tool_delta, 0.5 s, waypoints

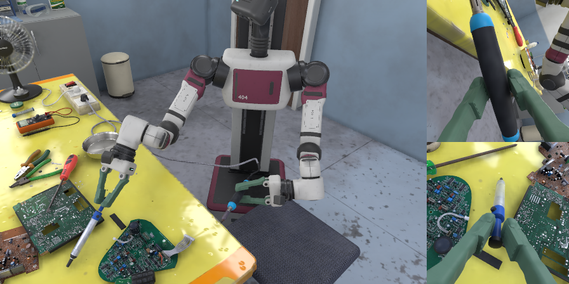R -297 593 575, -36 68 -64, -88 0 48, 9. L 81 661 672, -98 19 11, -16 -97 20, 23. Camera 703, 0 57 82, 100 1 0

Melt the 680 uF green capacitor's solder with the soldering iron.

R489500515498509502491 L500500500500500500477
